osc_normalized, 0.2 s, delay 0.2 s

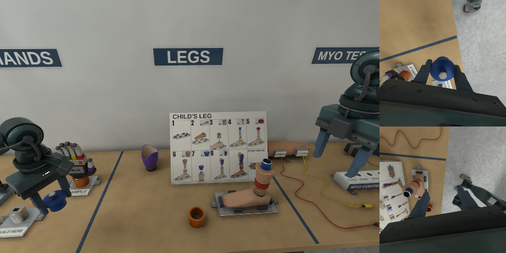R 499 -250 307, -1 0 -100, -84 -54 1, 64. L 373 433 170, 0 1 -100, -97 26 0, 50. Base. Camera 119 17 571, 87 16 -47, 19 -98 0

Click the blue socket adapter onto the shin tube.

[0.000, 0.000, 0.000, 0.000, 0.000, 0.000, -0.17, 0.012, -0.064, 0.339, 0.000, 0.000, 0.000, 0.27, 0.000, 0.000, 0.000]
